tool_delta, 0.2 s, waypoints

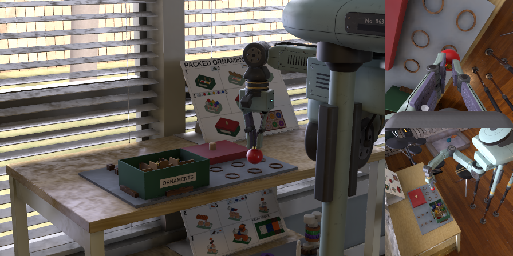R 175 463 1729, 0 100 0, 88 0 -48, 10. Base. Camera 558, 0 24 97, 100 0 0

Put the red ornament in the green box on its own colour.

R488490455500500494498
